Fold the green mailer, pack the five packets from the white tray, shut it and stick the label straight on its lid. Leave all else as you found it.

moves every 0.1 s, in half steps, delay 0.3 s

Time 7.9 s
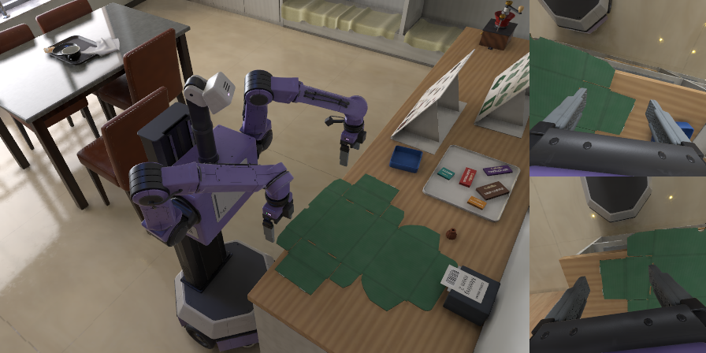C545 R497756450500600500553500585094e420678426 L564763536500600500553500585094e485679528

hold
R500496500 L500496500
R500486500e500486500 L500486500e500486500
R500470500e500470500 L500470500e500470500
R500450500e500454500 L500450500e500452500
R500434500e498444502 L500434500e498444502
R500430500e496440502 L500430500e496440502
R500434500e498440502 L500434500e498440502
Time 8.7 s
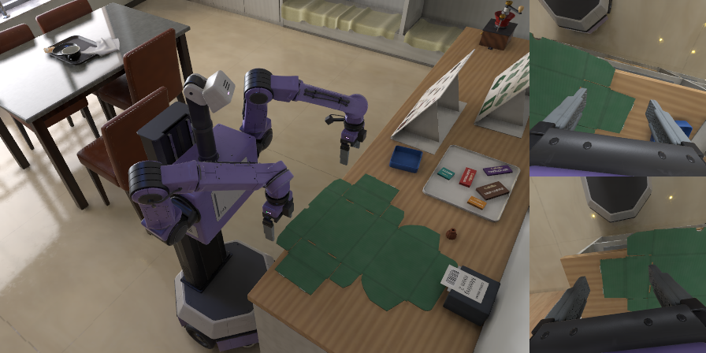C545 R497754450500600500553500585094e420677426 L564760536500600500553500585094e485678528

R500438500e500440500 L500438500e500440500
R500440500e500440500 L500438500e500440500
R500440500e500440500 L500440500e500440500
R500442500e500440500 L500442500e500440500
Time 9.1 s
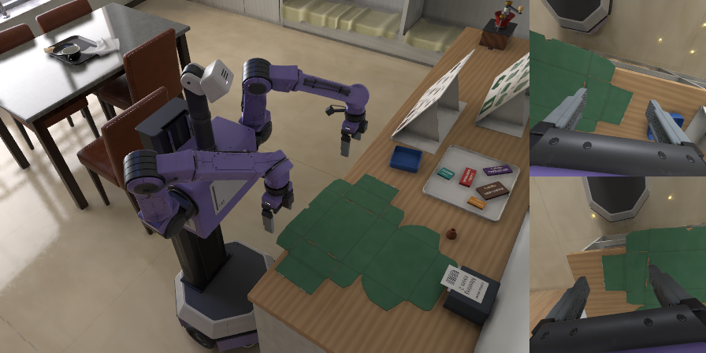C545 R497743450500600500553500585094e419669426 L564750536500600500553500585094e485669528

R498440500e500440500 L500440500e500440500
R498442500e500440500 L500442500e500440500
R500442500e500440500 L500442500e500440500
R500448500e502442498 L500450500e502442498
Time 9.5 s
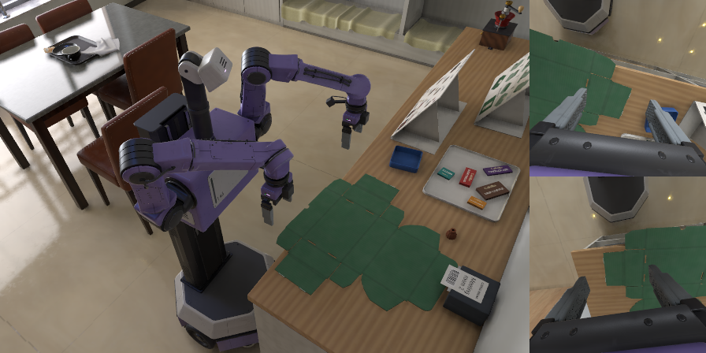C545 R497734450500600500553500585094e419660426 L564741536500600500553500585094e485660528

R500462500e504450498 L498462500e504450498
hold
hold
hold
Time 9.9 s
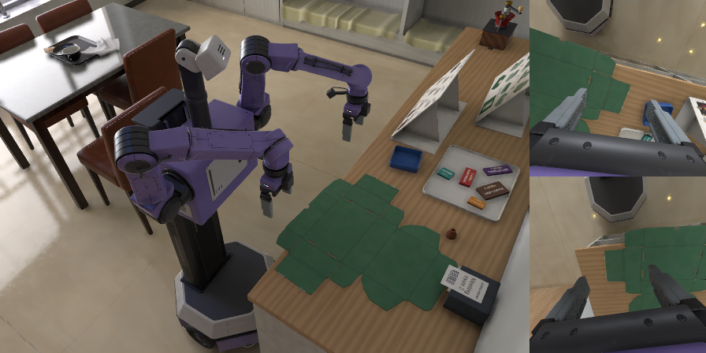C545 R497726450500600500553500585094e419651426 L564733536500600500553500585094e485651528

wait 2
L500500502
R500498500 L494508503500500504500
L487518505501500510500e515496515
L477532508502500518500e525494529
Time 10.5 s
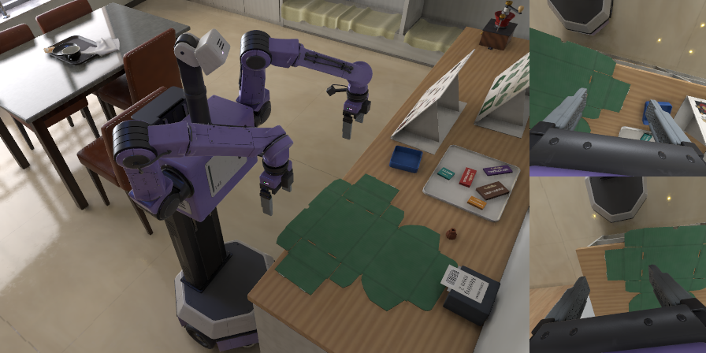C545 R497724450500600500553500585094e420647426 L564731536500600500553500585094e485647528

L467544511504500526500e538492544
L457556514505502533500e549492557
L448562515507504537500e558494572
L440568514508508541500e566500585
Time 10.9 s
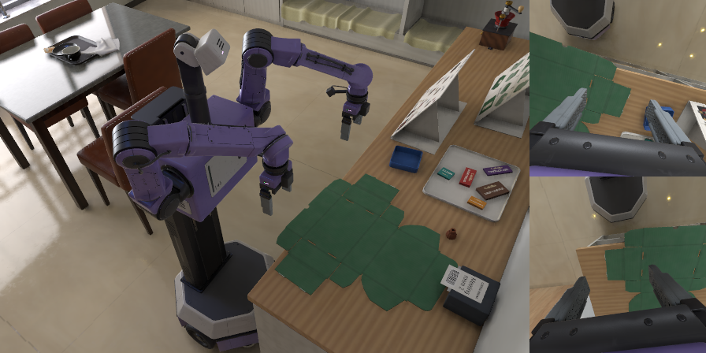C545 R497724450500600500553500585094e420647426 L562734537495600500553502585094e487647530

L436570516510512541500e575506595
L434570514510514541500e580516606
L438568514510518539500e586528615
L445566509509522533500e587540623
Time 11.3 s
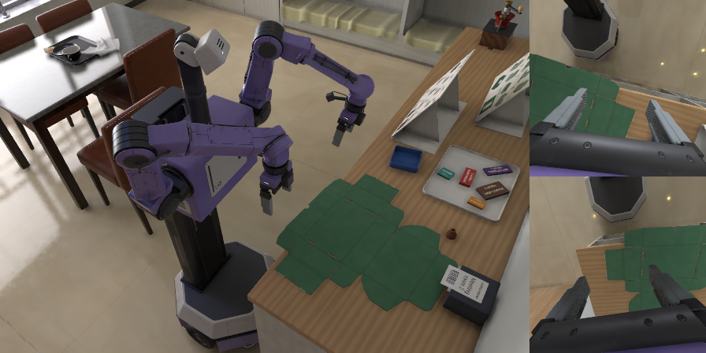C545 R497724450500600500553500585094e420646426 L554743539476597504554510584094e494646539

L453562506508526525500e585554626
L464560499504526516500e580568630
L477556492501526506500e574582630
L491554485498524498500e568596627
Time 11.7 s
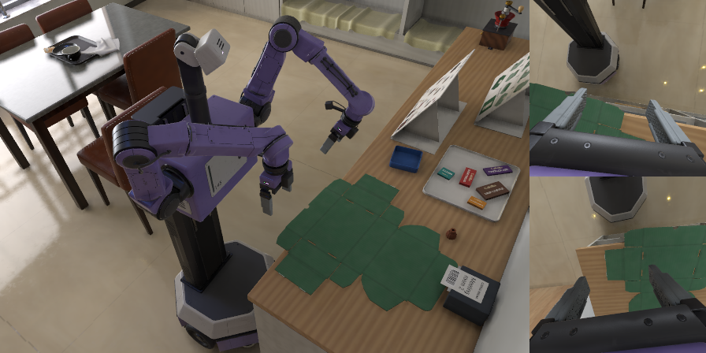C545 R497724450500600500553500585094e420647426 L545754541457590512559517579094e507649555

L506548476493520487500e559606622
L519544470490514479500e547614615
L529536465485508472500e536618606
L538530461483500468500e525620595
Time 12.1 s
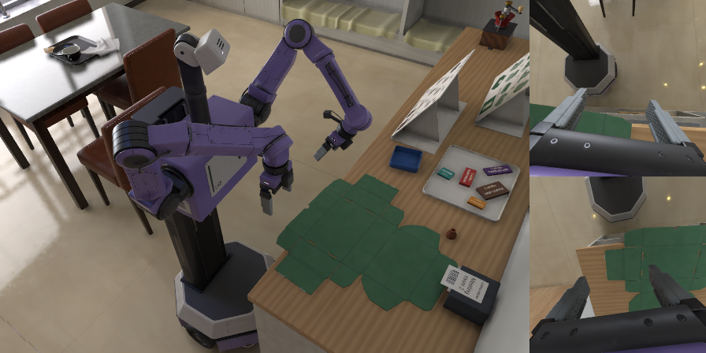C545 R497724450500600500553500585094e420647426 L541762540456587520568519571094e519660575

L546522460481494464500e518620582
L548514462479488464500e507614573
L550508464479484466500e502610562
L549502470479482468500e497602550
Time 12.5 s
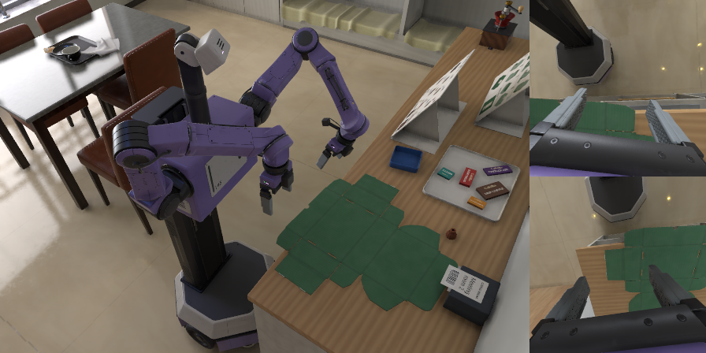C545 R497724450500600500553500585094e420646426 L545768535469594515574514566094e525677591

L546500476483480472500e494588542
L540496482484482476500e493574529
L531496487488484481500e492556523
L523496492491488485500e492540517
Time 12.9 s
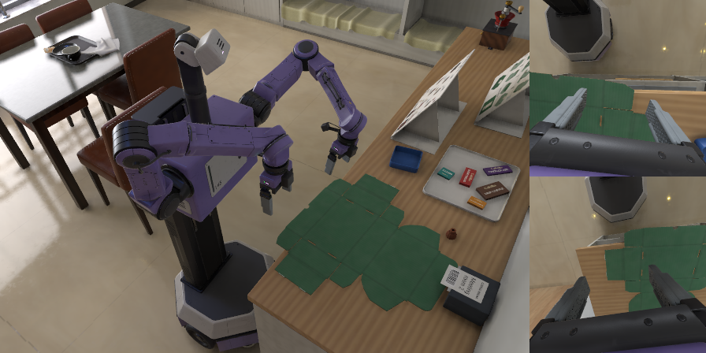C545 R497724450500600500553500585094e420647426 L553769530485599503570508571094e527694601

Le495524510
hold
hold
hold
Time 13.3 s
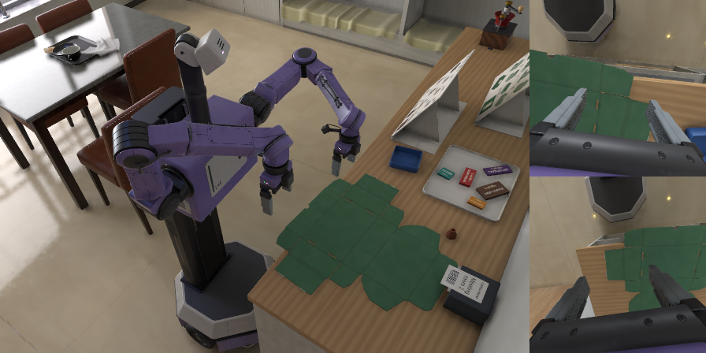C545 R497724450500600500553500585094e420647426 L558769528495600496565506576094e525703606

R500504500500500500496 L500500500500500500490
R501526506500502500500e516508481 L500508500
R505554513502504498491e532516463 L502516500500502500490e502510500
R508586521502508498500e554530443 L502526500e504514500
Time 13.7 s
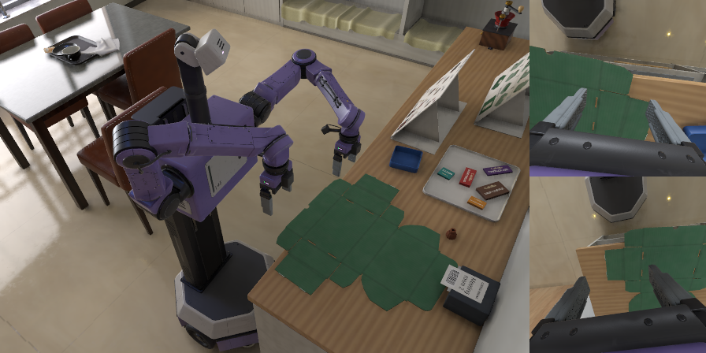C545 R497724450500600500553500585094e420647426 L558769528496600495564506576090e525705606

R513608527504508498494e568538440 L502532500500502500493e504516500
R513622531504510496500e576538457 L502536500e504512498
R515628536504510496494e580532483 L502538500500500500497
R513632537504510496500e582526508 L502540500
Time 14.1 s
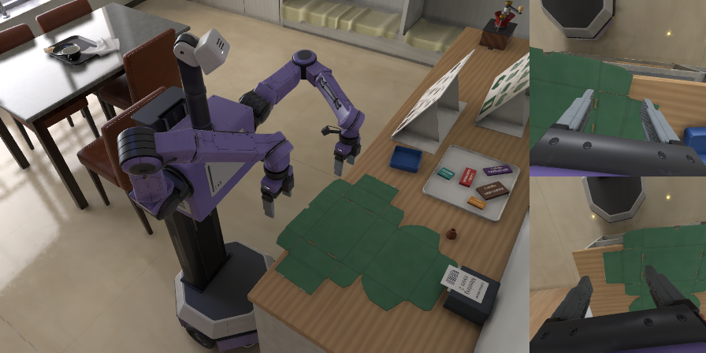C545 R498732451500600500555500583078e423648422 L558771528496600495565506576067e525706606

R513634535504510496495e586524524 L500542500
R513636533504510496500e587526532 L500540500
R513636531504510496497e591530539 L500538500
R510632527504508496500e588536542 L500536500
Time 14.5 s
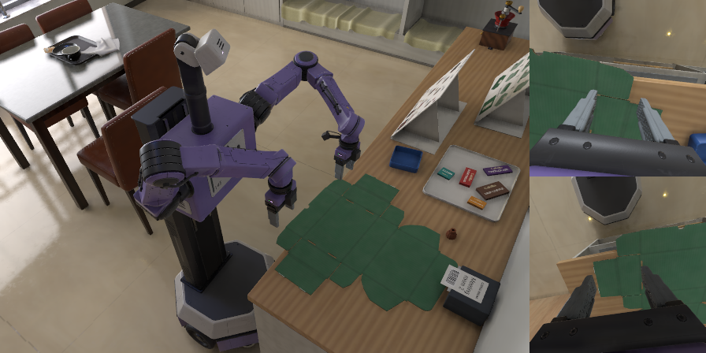C545 R500751456501600502559497580067e436654418 L558777528496600496565506576064e526707606

R508626521502506496500e584540544 L500534500
R505612513e573540539 L500530500
R503594506 L500526500
R502564502500502498500 L500518500
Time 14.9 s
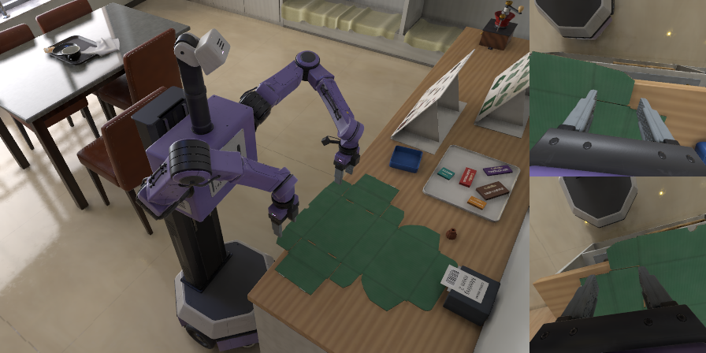C545 R502772461502600504563495577064e449658423 L559783528496600496565506576064e527706604

L498510500
hold
hold
hold
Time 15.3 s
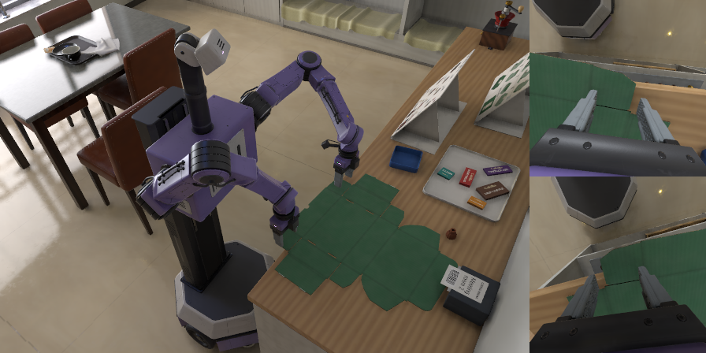C545 R503786462503600504564495576064e460664428 L559787528496600496565506576064e528706603

hold
R502518500 L500516498
R502532502 L498532498
R502540502 L498538498
R502534502 L498534498
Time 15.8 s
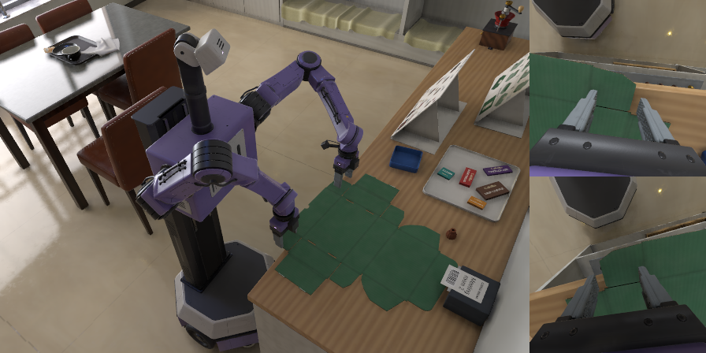C545 R503787462504600504565494576064e461664429 L558787528496600496565506576064e528706603

R504520504 L496522496
R505510507 L493510493
R507504509 L491504491
R509500511 L489502489498500502500
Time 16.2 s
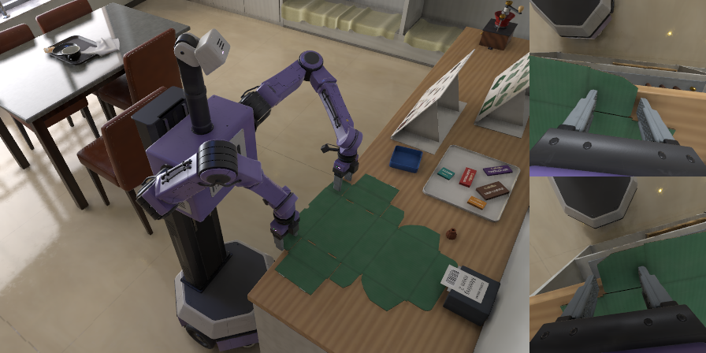C545 R503791463504600504565494576064e464667431 L558792528496600496565506576064e530705601

R509492511 L489494489
R507482509 L491484489
R507466507 L491468489
R507456509 L491458489
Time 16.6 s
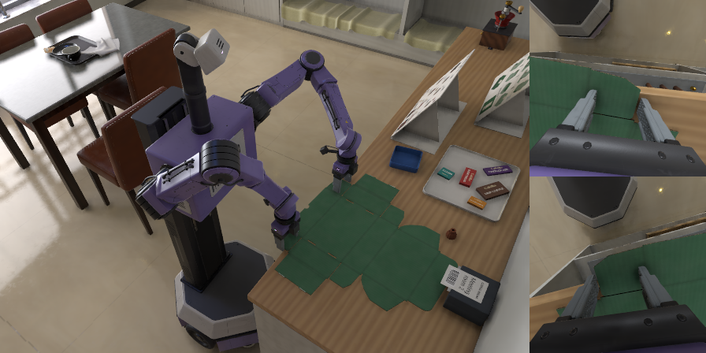C545 R504792464503600504565495576065e465668433 L558792527497600496565505576065e531704600

R500464500 L496466500
R493484491 L505486509
R489516487e501506488 L509518513
R491538489 L509538511
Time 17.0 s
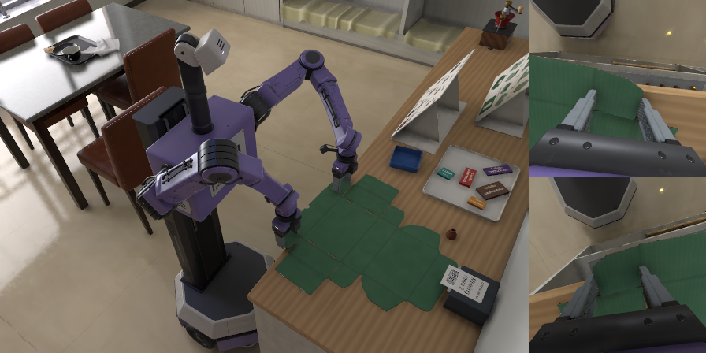C545 R504789464503600503565496576066e463666432 L557789526497600496565505576066e530703601

R498538498 L502538502
R504526504 L496524496
R507510509 L493510491
R507502509 L491500489
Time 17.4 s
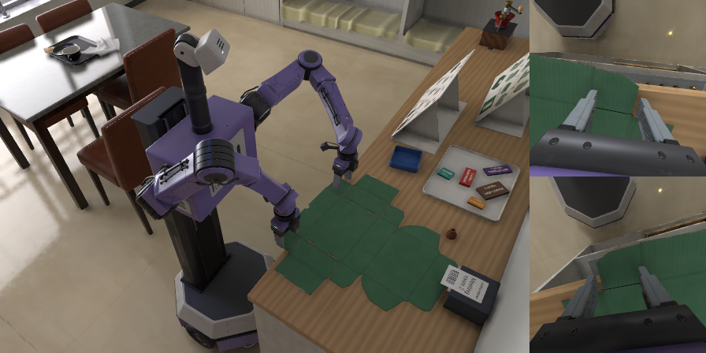C545 R503789463504600504565494576064e462666431 L558789527496600495565506576064e529705602

R507492509 L493492491
R507482509 L493482489
R511468513 L491468487
R513456515 L485458485
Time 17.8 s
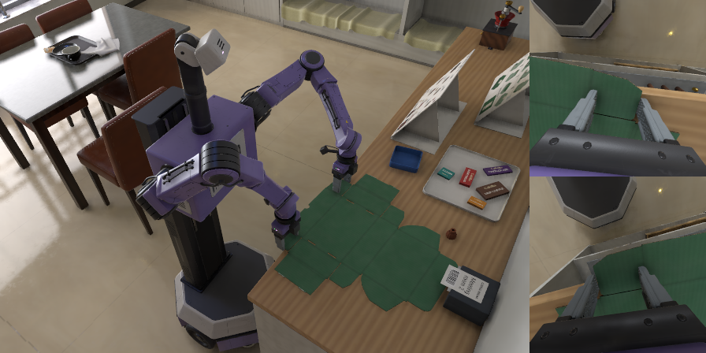C545 R504792464504600504565495576065e465668432 L557792527496600495565506576065e531704600

R518448522 L480450478e496492502
R525446529504500496507 L472448473498500502507e496488502
R531448537504500496500 L467450465e501482494
R538452542 L462454458e503474488
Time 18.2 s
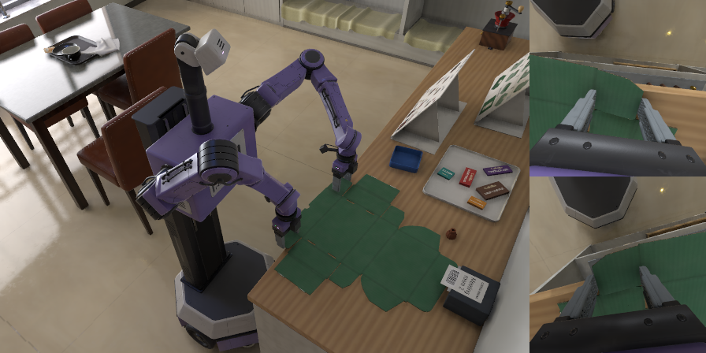C545 R504789464503600503565496576067e463666432 L557789526497600496565505576067e530702600

R543458550 L458462452e508470479
R547466555 L455470448
R545474552 L457476446
R543480552502500498490 L455482448498500502490
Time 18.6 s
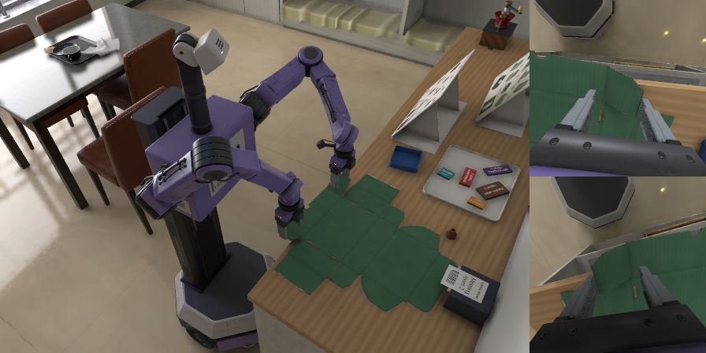C545 R507780468502600502565497576067e461664432 L554780522499600498565502576068e530698599

R541496550 L453496447
R540510546500500500479e533528529 L458510454498500502474
R534526539500500500500 L468526461
R527538531500500500483 L477536470500500500482
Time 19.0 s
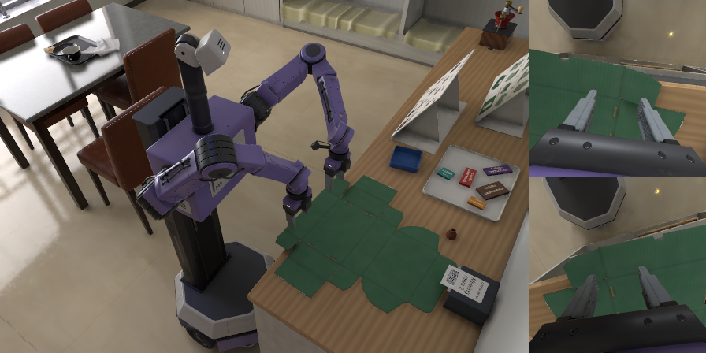C545 R514776476504600504565494576055e463665435 L547776514496600496565506576061e533693594

R518548522 L482548478500500500500e526506462
R513552515500500498494e531538511 L485552485500500500494e523512468
R507554511e530542497 L489554489
R507550507e527544487 L493550493
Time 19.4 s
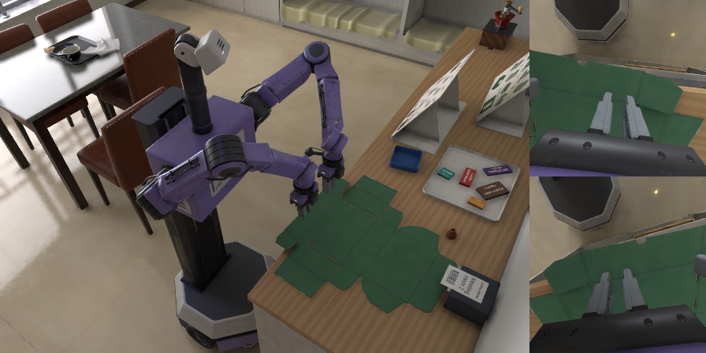C545 R520778482503600504565495576016e468669440 L542779508496600495565506576016e536688586

R504542504e523538486 L497542494
R504532504e517530488 L496532496
hold
R500510502
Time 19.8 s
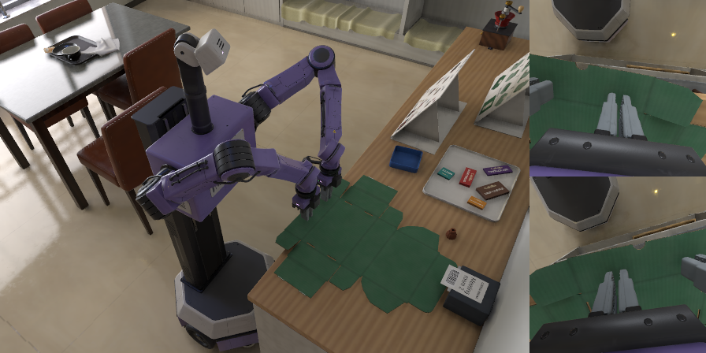C545 R521786484504600504565494576010e472676440 L540787506496600496565506576010e539690581

hold
hold
hold
R491462489500500500507 L509462511500500500507
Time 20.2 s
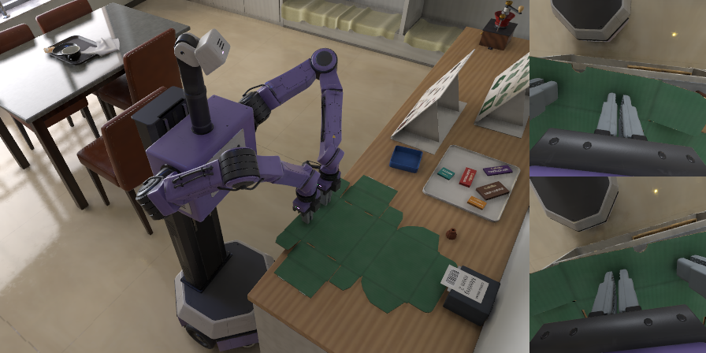C545 R522790485504600504565494576010e475679439 L539791505496600495565506576010e541691579

R478428474500500500528 L522428526500500500529
R453422443 L549424557e453512594
R427444417500500500520e433436425 L570446585500500500520e445544611
R409474397 L587474605e443574617
R408496393500500502506 L590494607500500500506e444588603
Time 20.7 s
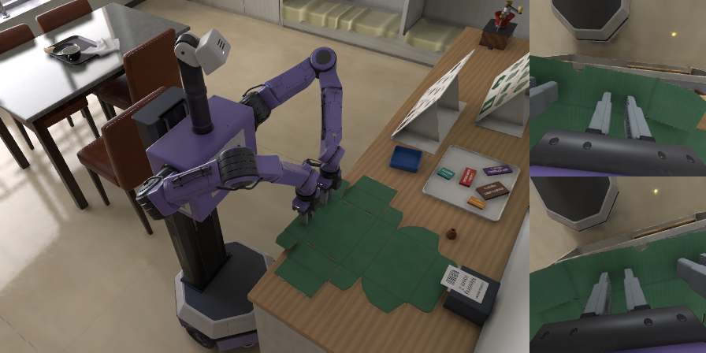C545 R521787484504600504565494576038e473677438 L541787506496600495565506576038e539690582

R424520412 L574522587e459578572
R444540436 L550542563502500500500e478556538
R467540463 L527542537
L514530519
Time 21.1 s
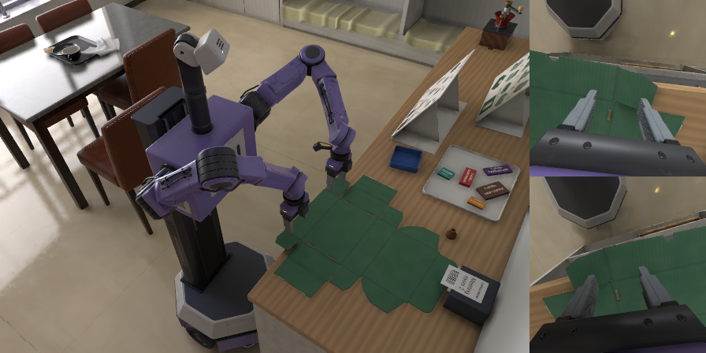C545 R510780470505600504565494576064e463668426 L552780520496600494565507576064e531699599

hold
hold
hold
hold
